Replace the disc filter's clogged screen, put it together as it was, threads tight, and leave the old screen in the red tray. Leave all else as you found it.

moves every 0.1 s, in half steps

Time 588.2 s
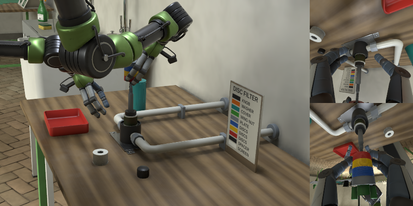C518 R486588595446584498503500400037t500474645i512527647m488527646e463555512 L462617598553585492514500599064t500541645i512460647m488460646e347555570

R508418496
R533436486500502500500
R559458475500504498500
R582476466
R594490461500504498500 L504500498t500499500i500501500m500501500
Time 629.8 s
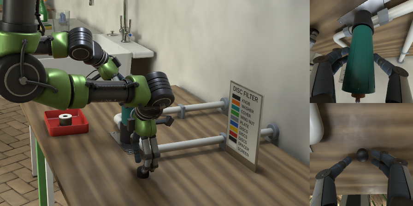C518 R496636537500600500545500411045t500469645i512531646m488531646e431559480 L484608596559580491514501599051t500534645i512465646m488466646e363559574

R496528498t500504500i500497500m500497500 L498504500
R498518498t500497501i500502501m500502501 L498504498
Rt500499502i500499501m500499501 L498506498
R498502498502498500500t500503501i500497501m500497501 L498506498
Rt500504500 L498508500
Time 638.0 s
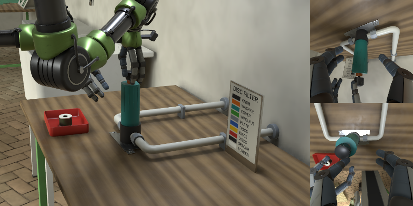C518 R484586584500600500546500411061t500464645i512543646m488542646e451559500 L461603598561579492514500599084t500551645i512450646m488450646e341553568

R548500542t500490500
R561500513t500496500
R557500483
R536500456t500502500
R511500443t500504500
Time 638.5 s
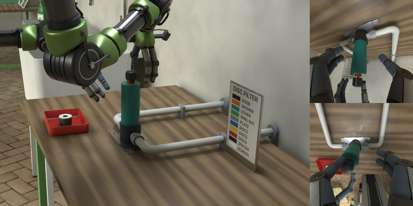C518 R494587588500600500546500411076t500450645i512543646m488542646e455558504 L462603599561579491514500599084t500551645i512450646m488450646e341553568

R481498445t500506500
R456500454t500508500
R435500477
R436500505t500498501
R454500536t500495501
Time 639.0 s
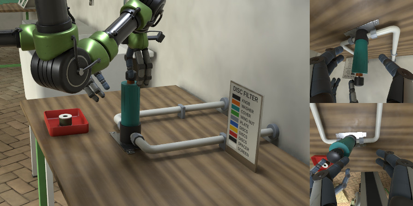C518 R488586580501600501545500411063t500462645i512543646m488542646e450559497 L462603598561579492514500599084t500551645i512450646m488450646e341552568

R479502555t500493501
R509502558t500491500
R535502550t500490500
R555502525t500494500
R558500497t500499500
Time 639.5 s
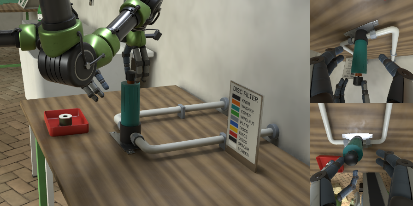C518 R489587590500600500546500411074t500451645i512543646m488542646e454558504 L461603599561579492514500599084t500551645i512450646m488450646e341553568

R544498468t500501500
R522498449t500503500
R493498444t500505500
R467500448t500508500
R442500467t500507500
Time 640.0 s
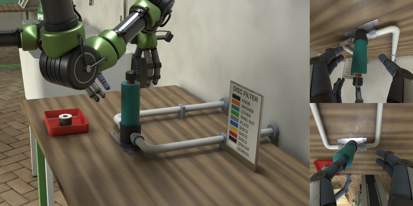C518 R495587583501600501543500410069t500457645i512543646m488542646e453559500 L462603599561579491514500599084t500551645i512450646m488450646e341552568

R431500491
R443500523
R464502548t500494500
R495502558t500493500
R523502557t500490500
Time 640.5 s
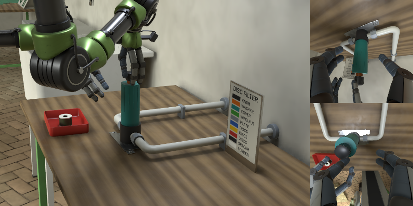C518 R484587585500600500546500411064t500462645i512543646m488542646e451559500 L461603598561579492514500599084t500551645i512450646m488450646e341553568

R548500540t500491500
R561500513t500497500
R551500479t500500501
R534498456t500502501
R505498444t500504501
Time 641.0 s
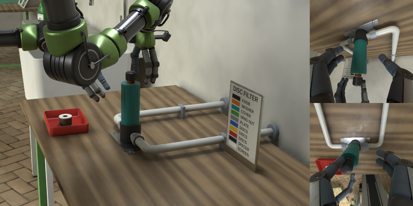C518 R495587588500600500546500411076t500449646i512543646m488542646e455558504 L462603599561579491514500599084t500551645i512450646m488450646e341553568

R481500445t500506500
R462500458t500508500
R453502474
R465500490
Rt500497500
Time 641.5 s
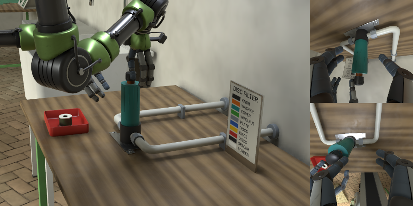C518 R490587580501600501545500411066t500460646i512543646m488542646e451559497 L462603598561579492514500599084t500551645i512450646m488450646e341552568

hold
Rt500496500
R500500502t500494500
hold
R496500504t500493500
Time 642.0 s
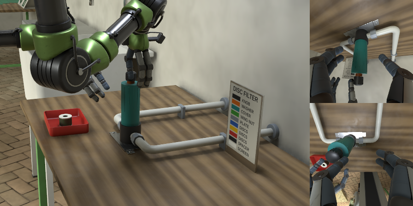C518 R489587580500600500546500411066t500460645i512543646m488542646e451559497 L462603598561579492514500599084t500551645i512450646m488450646e341553568

R488500507t500493500
R481500511t500492500
R475500517t500491500
R473500527t500489500
R480500543t500488500
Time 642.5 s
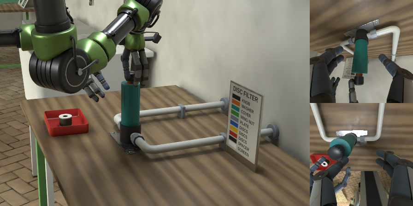C518 R486587581500600500546500411065t500460645i512543646m488542646e450559497 L462603598561579492514500599084t500551645i512450646m488450646e341553568

R494500550t500488500
R512500547t500491499
R526500535
R533500520t500502500
R536498504t500507500
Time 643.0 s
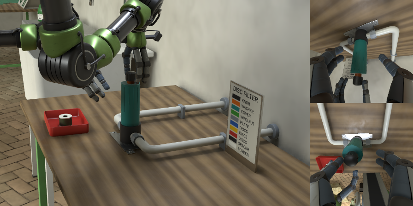C518 R488588590500600500546500411077t500448645i512543646m488542646e454558504 L462603599561579492514500599084t500551645i512450646m488450646e341553568

R538498490t500507501
R531498480t500506500
R523500473t500506500
R513500481t500507500
R508500502t500508500
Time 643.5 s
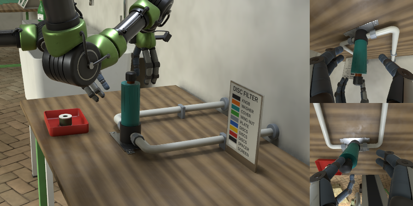C518 R495587588500600500545500411074t500452645i512543646m488542646e455558504 L462603599561579491514500599084t500551645i512450646m488450646e341553568

R495500520t500509500i500491500m500491500
R474498533500496500500t500513500i500488500m500488500
R464498532500488500500t500508500i500493500m500493500
R465498524500474500500t500507500i500496500m500497500
R473500511500462500500t500514497i500490498m500490498
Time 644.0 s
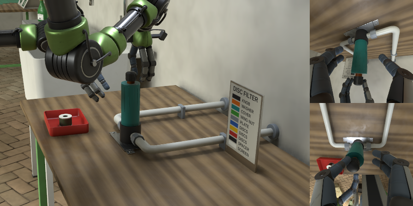C518 R491587593501600500551500414051t500466645i512534646m488534647e456557508 L462603599561579492514500599084t500551645i512450646m488450646e341553568

R476500505500456500500t500521495i500484497m500484497
R478502501500454500500t500521494i500485497m500484497
R478502497500452502500t500499501i500504501m500504501
R478500493500452502500t500495502
R480500493500452500500t500493502
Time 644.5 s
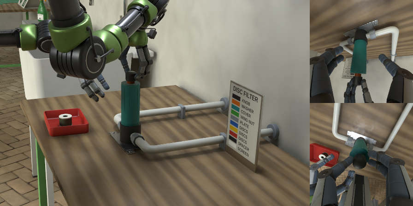C518 R487588595500600500576500435037t500471645i512526645m488526646e458556511 L462603599561579491514500599084t500551645i512450646m488450646e341552568

R484500499500456500500t500495501i500504501
R488500505500466500500t500499500
R490500504498476502500
hold
Rt500509499i500492500m500492500
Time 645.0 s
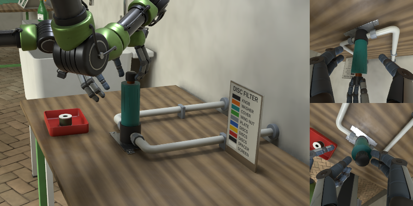C518 R484588596500600500589500454045t500468646i512530646m488530646e459555515 L462603599561579492514500599084t500551645i512450646m488450646e341553568

Rt500503499i500499500m500499500
Rt500509498i500493499m500494499
Rt500504500i500495500m500496500
Ri500496501
Rt500502501i500496501m500497501
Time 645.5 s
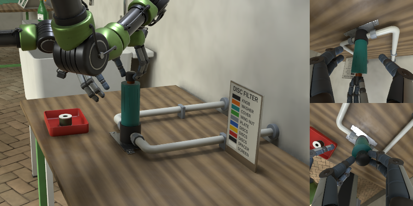C518 R484588596500600500589500455030t500477645i512523647m488523646e459555515 L462603598561579492514500599084t500551645i512450646m488450646e341553568

Rt500503501i500501500m500496501
Rt500506498i500495498m500496499
Rt500513495i500489496m500490497
R498500498502502498500t500518492i500484494m500485494
R500498498502512498500t500514494i500487496m500488495
R500498498500524500500t500511496i500489497m500488497
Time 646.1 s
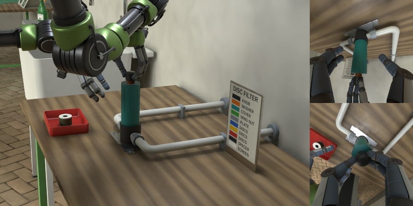C518 R484588596501600500587500451023t500481644i512520646m488521646e459555514 L462603599561579492514500599084t500551645i512450646m488450646e341553568

R500498500500538500500i500489497m500489497
R500498500500550500500t500512496
R500498500502554500500
R500498498502554500500
R500498500502552500500
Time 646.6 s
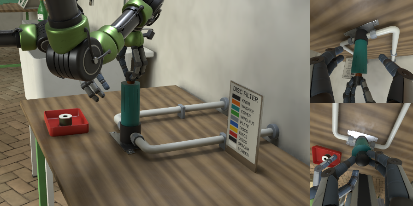C518 R484588596500600500567500426023t500480644i512520646m488521646e456556510 L462603598561579492514500599084t500551645i512450646m488450646e341553568

R498498500500552500500
R500498500500552500500
R498498498500554500500
R500498498502554500500i500488496m500488496
R500498500502552500500i500489497
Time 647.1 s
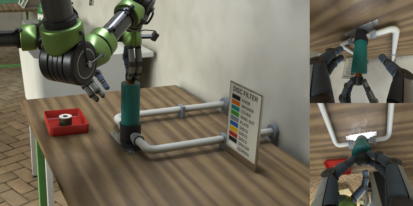C518 R485588596500600500530500405023t500480644i512520646m488521646e453558506 L462603599561579492514500599084t500551645i512450646m488450646e341553568

R500498500500552500500
R498498500500552500500m500489497
R498498500500552498500
R500498498502550498500t500514495i500487496m500487496
R498498498502536498500t500516494i500485495m500485495
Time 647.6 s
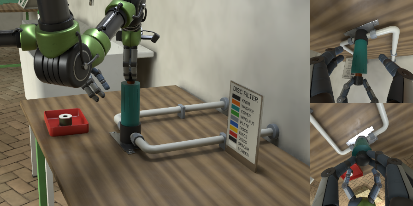C518 R485588596501600500493500400023t500481644i512520646m488521646e451558503 L462603598561579492514500599084t500551645i512450646m488450646e341553568

Rt500517493i500484494m500483494
R498498500500506500500t500515494i500486495m500486495
Rt500512496i500488496m500488496
Rt500514495i500486496m500486496
Rt500516494i500485495m500485495
Rt500509497i500492498m500492498
Rt500499500i500499500m500499500
